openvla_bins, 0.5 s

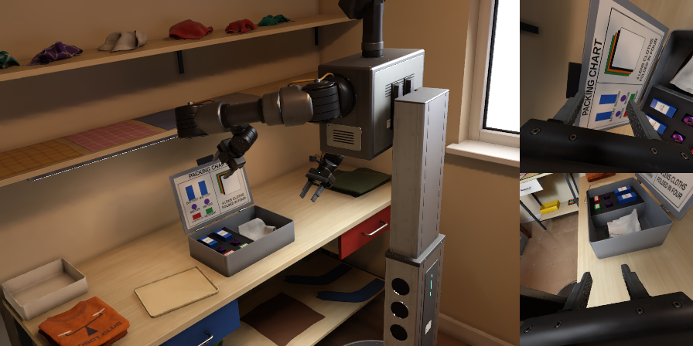R 195 96 1997, -54 80 -27, -68 -22 70, 50. L -146 -21 1862, -45 47 76, 52 83 -21, 70. Base. Camera 1746, -7 -93 -36

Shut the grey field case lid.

131 129 129 127 127 130 116 126 125 129 129 127 128 163 128 128 128
